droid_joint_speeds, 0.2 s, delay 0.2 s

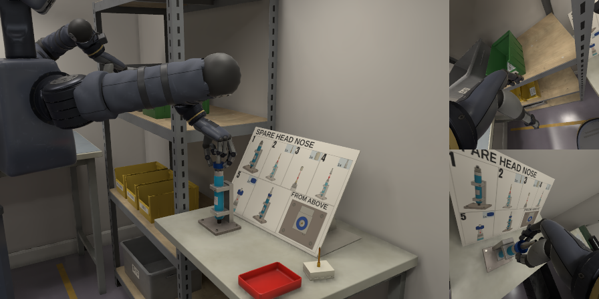R joints 107 51 -113 124 65 -101 131, 470 -273 203, 0 0 -100, 51 -86 0, 30, tips 15 24 125, 24 69 126, 6 70 125, -10 40 66, -22 39 59. L joints 114 45 -75 135 88 -101 89, 385 126 389, 0 0 -100, -100 0 0, 96, tips 15 12 123, 21 -106 124, 4 -106 125, -13 -107 122, -28 -104 102. Torso joints 676. Base. Camera -326 -1102 532, 68 69 -25, 71 -71 -1

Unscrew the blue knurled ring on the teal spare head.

[0.00, 0.00, 0.00, 0.00, 0.00, 0.00, 0.00, 0.89, 0.000, 0.045, -0.013, -0.006, -0.021, -0.010, 0.000, -0.015, -0.008, 0.000, 0.000, -0.010, 0.004, 0.000, -0.015, 0.00, 0.00, 0.00, 0.00, 0.00, 0.00, 0.00, 0.00, 0.000, 0.000, 0.000, 0.000, 0.000, 0.000, 0.000, 0.000, 0.000, 0.000, 0.000, 0.000, 0.000, 0.000, 0.000, 0.000, 0.000, 0.000, 0.00]
